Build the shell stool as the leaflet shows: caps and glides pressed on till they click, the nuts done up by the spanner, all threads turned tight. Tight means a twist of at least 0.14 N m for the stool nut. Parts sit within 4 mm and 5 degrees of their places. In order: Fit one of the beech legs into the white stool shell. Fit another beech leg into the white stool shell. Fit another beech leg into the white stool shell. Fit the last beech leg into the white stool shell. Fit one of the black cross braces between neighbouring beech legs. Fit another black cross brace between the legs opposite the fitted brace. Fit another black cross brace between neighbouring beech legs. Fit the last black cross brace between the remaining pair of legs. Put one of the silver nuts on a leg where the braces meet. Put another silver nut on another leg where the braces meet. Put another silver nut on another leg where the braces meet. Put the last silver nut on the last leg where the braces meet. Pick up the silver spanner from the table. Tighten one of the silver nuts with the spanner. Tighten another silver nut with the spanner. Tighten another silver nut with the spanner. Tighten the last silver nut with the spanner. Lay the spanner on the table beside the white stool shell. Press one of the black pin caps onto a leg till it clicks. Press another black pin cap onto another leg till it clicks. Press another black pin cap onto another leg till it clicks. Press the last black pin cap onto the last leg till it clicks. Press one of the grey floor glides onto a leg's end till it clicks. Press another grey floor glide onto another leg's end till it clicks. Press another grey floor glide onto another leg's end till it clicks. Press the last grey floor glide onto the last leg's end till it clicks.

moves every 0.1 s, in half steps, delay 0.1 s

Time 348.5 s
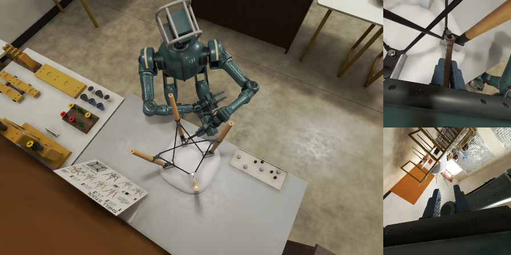C566 R538801444588501547462443573027e419777406 L490787368438573471450492586013e576769434

L464500530501440502500
L470502520499452503500
L484502509499474503500
hold
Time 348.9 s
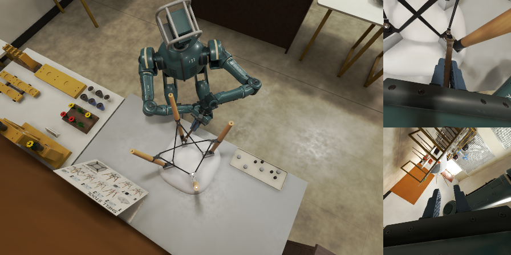C566 R538801443588501547462443573027e419777406 L483787374453572449421491561013e575766433

hold
L490500506502488499500
L480498509502476499500
L474500510500468500500
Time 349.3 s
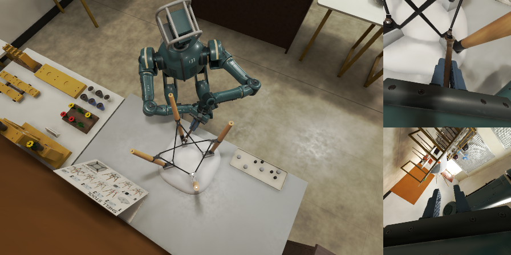C566 R538801443588501547462443573027e419777406 L482787375456572447417490554013e572766430

L475500509500466500500
L478500506500470500500
L482500501499476503500
L489502497499484503500
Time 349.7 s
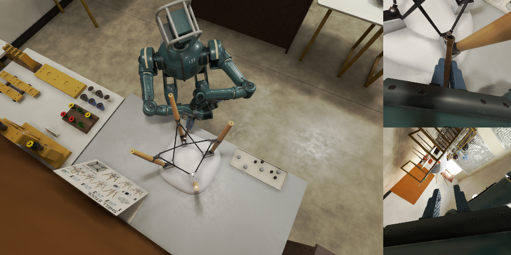C566 R538801443588501547462443573027e419777406 L477787376471572437406490532013e564765425

L497502495
L505500493500506500500
L516498491500520500500
L525496488502534499500
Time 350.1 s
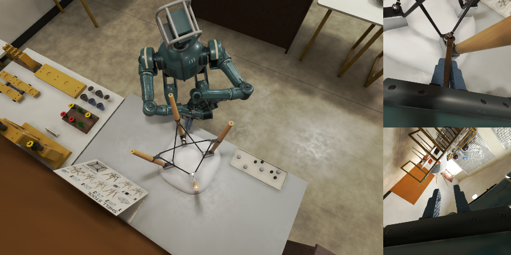C566 R538801443588501547462443573027e419777406 L477787375471572437406490532013e565765426

L530496485502544499500
L533498481497550499500
L531498478497552499500
L531498473497554499500
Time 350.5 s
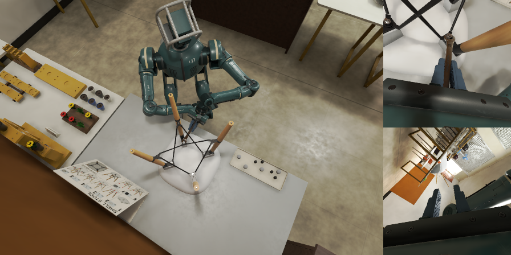C566 R538801443588501547462443573027e419777406 L483787371450572453424489563013e574767432

L527498471497554499500
L523498468496554498500
L518500467496552498500
L515500466496550498500
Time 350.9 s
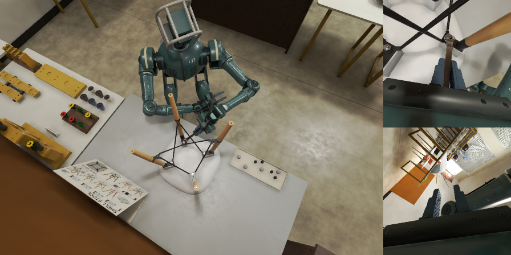C566 R538801443588501547462443573027e419777406 L489787364435573478457489590013e570769430

L513502470497546499500
L513500486497526499500
L513500506497502499500
L506500527497474499500
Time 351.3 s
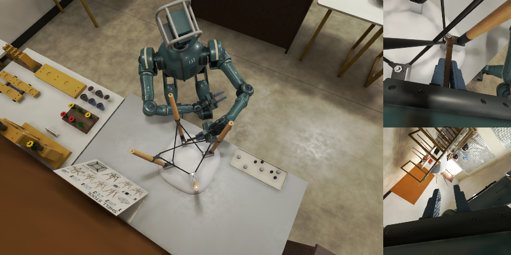C566 R538801443588501547462443573027e419777406 L492787360432573495482490598013e565769426

L493500541499452498500
L482500545500440500500
L474498543500436500500
L468500537501436502500
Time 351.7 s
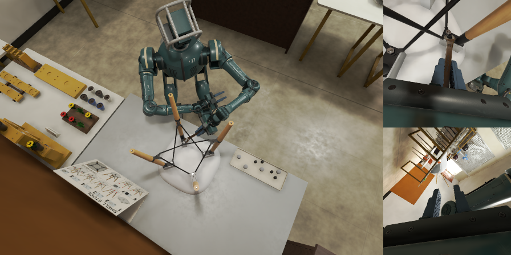C566 R538801444588501547462443573027e419777406 L490787368439573469447491584013e577768434

L464502530501440502500
L473502518501458502500
hold
hold
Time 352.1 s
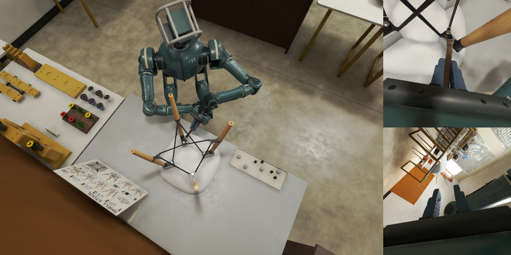C566 R538801443588501547462443573027e419777406 L483787374453572449421490560013e575765433

hold
L489500504500488500500
L477498508500474500500
L474500510498468501500
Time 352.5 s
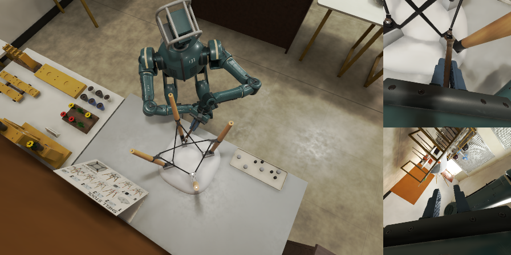C566 R538801443588501547462443573027e419777406 L482787374456572447417490555013e572764431

L475502509498466501500
L478500506501470502500
L480498502501474502500
L487500498499482503500
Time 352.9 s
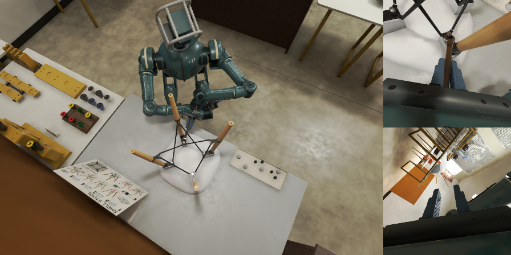C566 R538801443588501547462443573027e419777406 L477787376470572437406490533013e564763425

L497502495
L507502492500508500500
L515498489502520499500e531496517
L525496488502534499500e544498528
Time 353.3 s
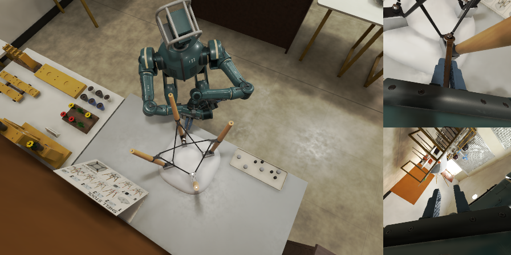C566 R538801443588501547462443573027e419777406 L477787375470572437406489532013e566763426

L532496484500546500500e550506536
L533498481497550499500e545510534
L531498478497550499500e530508524
L528498477496552498500
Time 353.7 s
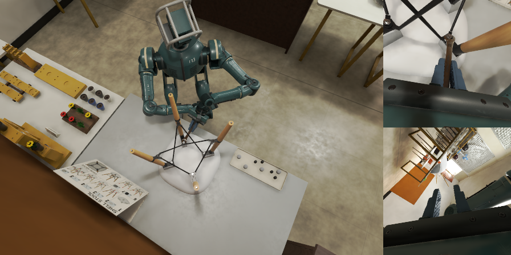C566 R538801443588501547462443573027e419777406 L483787371450572453424488563013e575765433

L525496472496554498500
L523498468497554499500
L519500468497552499500
L518504467496552498500
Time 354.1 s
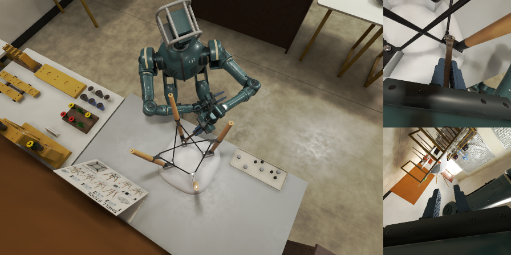C566 R538801443588501547462443573027e419777406 L489786364434572477457488589013e571768430

L513502470496546498500
L513502486497526499500
L513500506497502499500
L506498527499474498500
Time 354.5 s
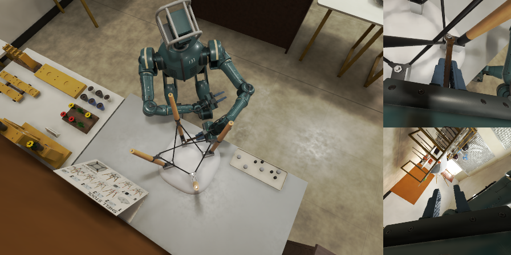C566 R538801443588501547462443573027e419777406 L492787360431572494481490598013e566768426

L492496539501452497500
L482498545500440500500
L476498542500438500500
L468502537501438502500
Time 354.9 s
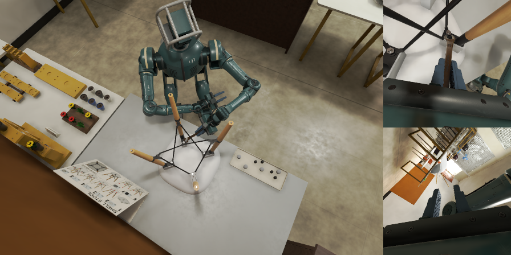C566 R538801444588501547462443573027e419777406 L490787368438573469447491584013e577766435

L464504530501440502500
L473502518501456502500
hold
L498502501500496500500
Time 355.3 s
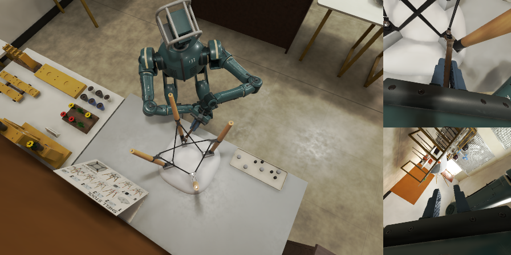C566 R538801443588501547462443573027e419777406 L483787374452572449421490560013e575763433

hold
hold
L498500501500498500500
L489500504500488500500
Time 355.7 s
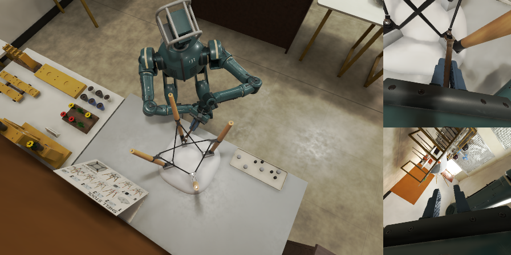C566 R538801443588501547462443573027e419777406 L483787374453572449420490560013e575763433

L480498509500476500500
L476498511500470500500
L476498507501468502500
L477500504499470503500
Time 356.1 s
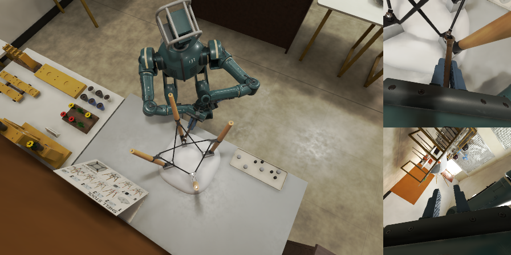C566 R538801443588501547462443573027e419777406 L479787376463572441410490543013e569761428

L480502502498474501500
L487500498500484500500
L496500493501494502500
L507498492501508502500
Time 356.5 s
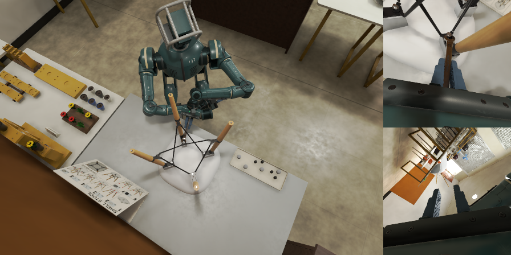C566 R538801443588501547462443573027e419777406 L476787376474572436404490528013e563761424

L516498491500520500500
L525500491500534500500
L530500485500544500500
L533498481500550500500
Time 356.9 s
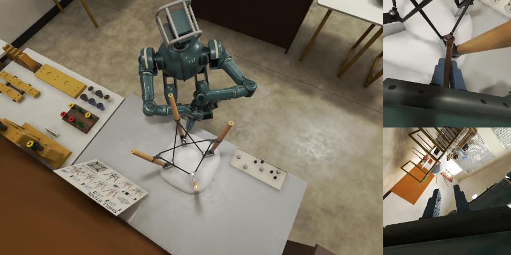C566 R538801443588501547462443573027e419777406 L480787373460572443412489546013e572763430

L531496478499552498500
L529498474496554498500
L525498472496554498500
L523498471496552498500
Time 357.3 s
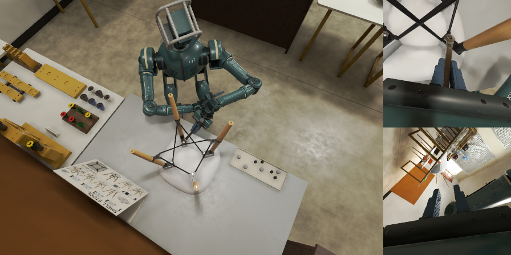C566 R538801443588501547462443573027e419777406 L486787368441572464439488578013e575766433

L519500468495552499500
L517502465496552500500
L513500470497546499500
L513500486497526499500
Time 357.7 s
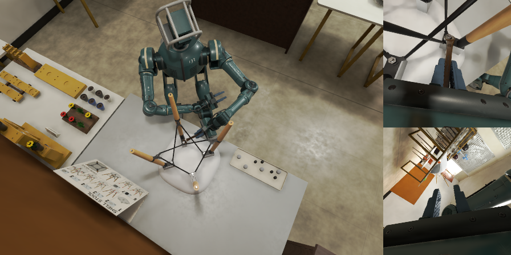C566 R538801443588501547462443573027e419777406 L490787361431572490475489596013e566767426

L512500505497502499500
L506500527499474498500
L492498539501452497500
L482498545500440500500
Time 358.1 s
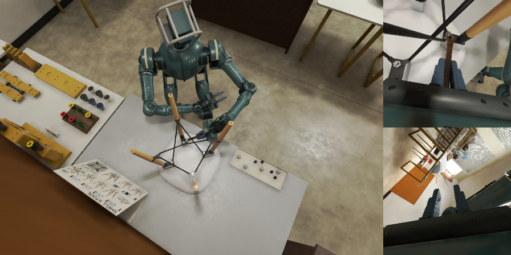C566 R538801443588501547462443573027e419777406 L492787364433573485468491594013e573767431

L474498543500436500500
L468500537501438502500
L464502530501440502500
L473504518501456502500
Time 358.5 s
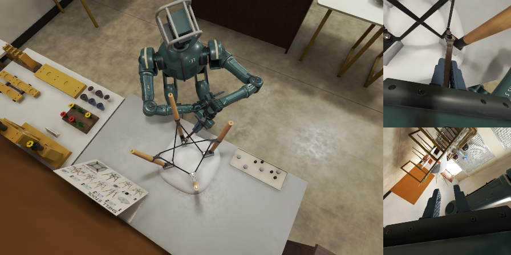C566 R538801443588501547462443573027e419777406 L486787372447572456429490570013e577762434

hold
hold
hold
L500498500500498500500
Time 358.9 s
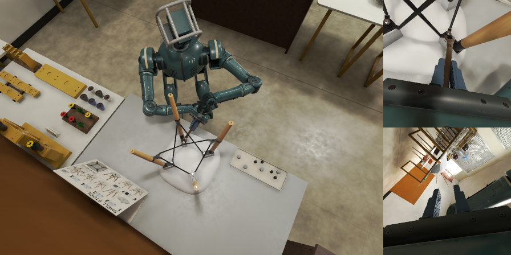C566 R538801443588501547462443573027e419777406 L483787374452572449420490560013e576762433

L490498506500486500500
L479498512500476500500
L475500509500470500500
L474502508498466501500
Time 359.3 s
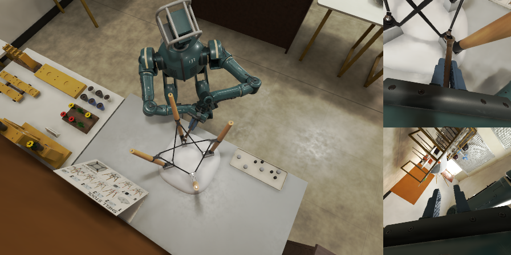C566 R538801443588501547462443573027e419777406 L480787375459572443413490549013e571760429

L478502506498470501500
L480498502500474500500
L489500497501484502500e476488486
L497502495e494490497
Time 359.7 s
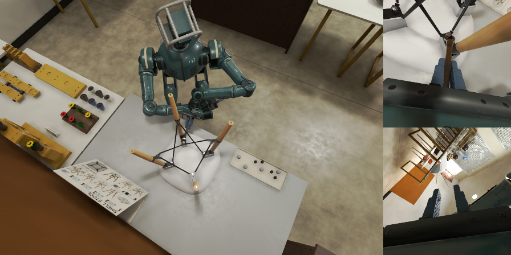C566 R538801443588501547462443573027e419777406 L476787376473572436405490528013e563758424

L507498492501508502500e514500508
L514498492500518500500
L525498488500534500500
L532498484500546500500
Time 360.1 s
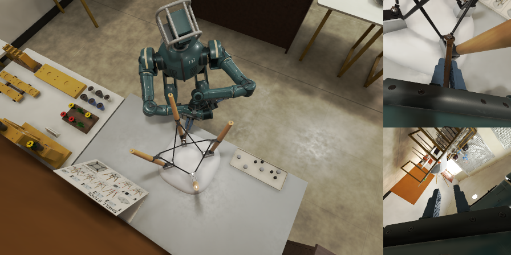C566 R538801443588501547462443573027e419778406 L478787374466572439408489538013e569760428

L533496481499550498500
L531498478496550498500
L529498474496552498500
L527500471499554498500
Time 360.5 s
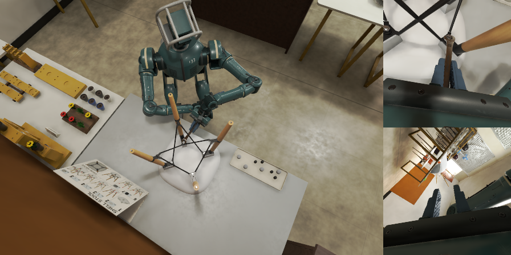C566 R538801443588501547462443573027e419778406 L485787370445571457430488571013e576763434

L523502468496554498500
L519500468496552498500
L516502468496550498500
L512500472496544498500
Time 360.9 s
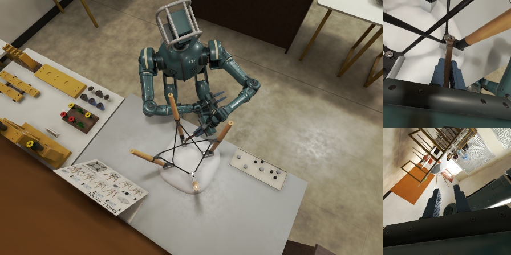C566 R538801443588501547462443573027e419778406 L490787363432572484466489593013e569766428

L513502486497526499500
L512500505497504499500
L505498525499474498500
L495498540500452500500
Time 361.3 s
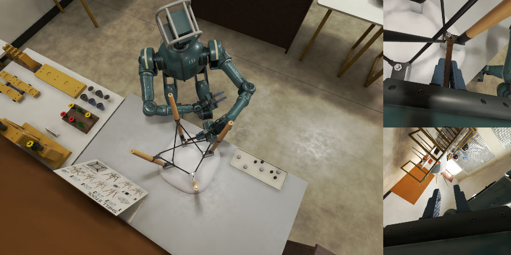C566 R538801443588501547462443573027e419778406 L492787361431572491477491597013e570766429

L482498545500442500500
L475498540500440500500
L468500537501438502500
L467504531501440502500
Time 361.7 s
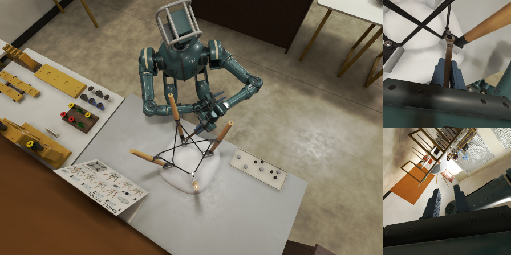C566 R538801443588501547462443573027e419778406 L488787370442572462438491578013e578762435

L472504519501454502500
L485500506501478502500
hold
hold
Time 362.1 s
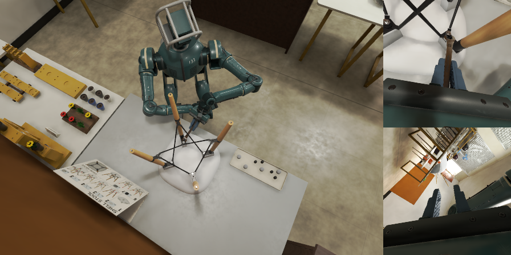C566 R538801443588501547462443573027e419778406 L483787374453571449420490559013e576760433

hold
L490500506500486500500
L480500509500474500500
L474500510500468500500
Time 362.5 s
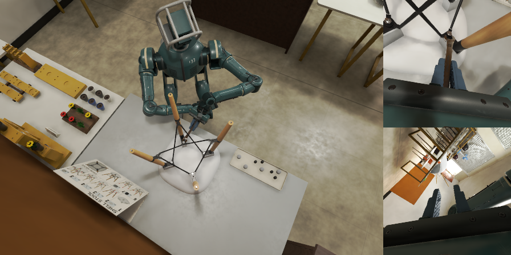C566 R538801443588501547462443573027e419778406 L481787375456571446416489554013e573759431

L474500508500466500500
L476500507498468501500
L480500502498474501500
L489500497501484502500
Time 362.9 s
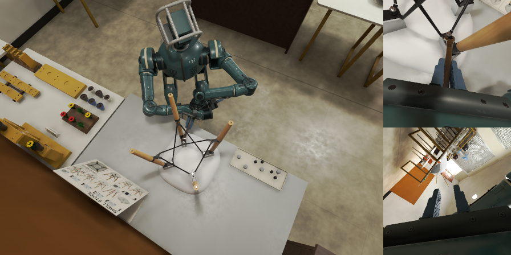C566 R538801443588501547462443573027e419778406 L476787376471571436406489531013e564757425

L496500493
L505500493500506500500
L516498491500520500500
L528498489500536500500e548500532
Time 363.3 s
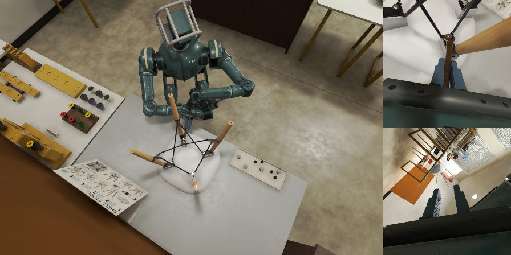C566 R538801443588501547462443573027e419778406 L476787375471571436405489531013e566758426

L533500486500546500500
L533498481499550498500
L531498478499550498500
L529498474497552499500
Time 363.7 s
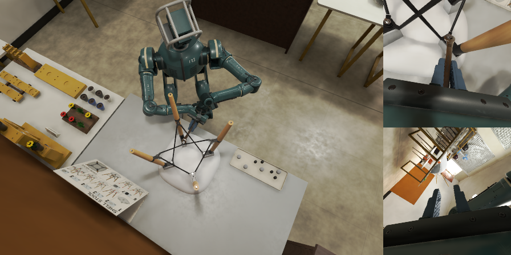C566 R538801443588501547462443573027e419777406 L483787371450572452423488563013e576760433

L525496472496554498500
L523496468496554498500
L520498466496554498500
L518502467496552498500
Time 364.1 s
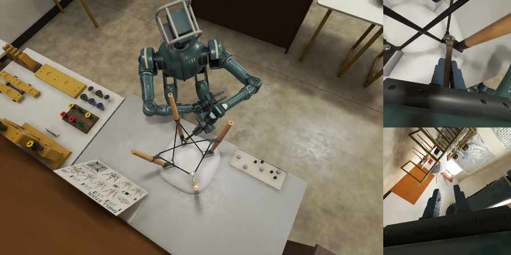C566 R538801443588501547462443573027e419777406 L488786365434572477456489589013e572764430

L513502470496546498500
L513502486497526499500
L513502506497502499500
L508500526499474498500
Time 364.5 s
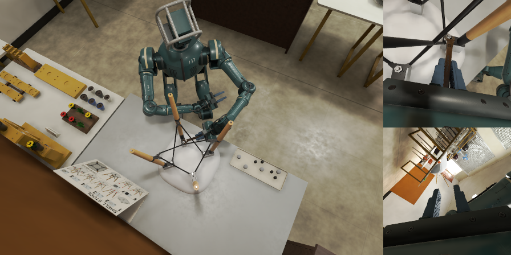C566 R538801443588501547462443573027e419777406 L491787360431572494481490598013e567765427

L494500538500452500500
L482498545500442500500
L474498543500438500500
L468500537501438502500
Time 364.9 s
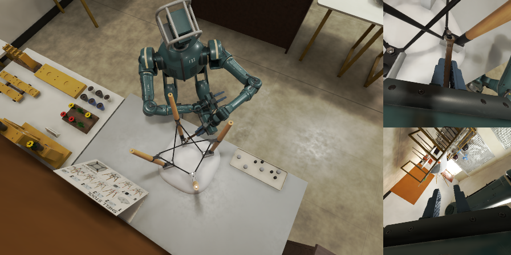C566 R538801444588501547462443573027e419777406 L489787369438572469448491585013e578761435

L464504530501440502500
L473502518501456502500
L487498505501478502500
hold
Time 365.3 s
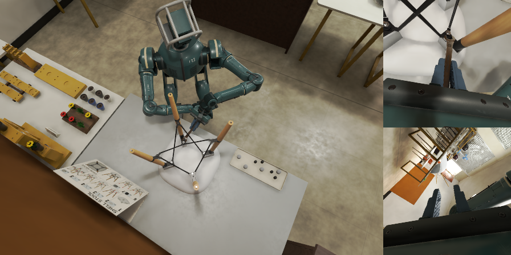C566 R538801443588501547462443573027e419777406 L483787374452571449421490560013e576757433

hold
hold
L491502505500488500500
L479500512500474500500
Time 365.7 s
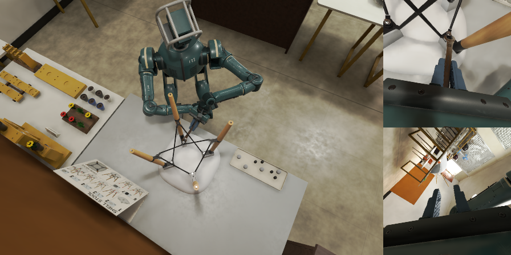C566 R538801444588501547462443573027e419777406 L482787374454571447418489556013e575757433

L475500512500468500500
L474500508500466500500
L477502504498470501500
L480500502498474501500
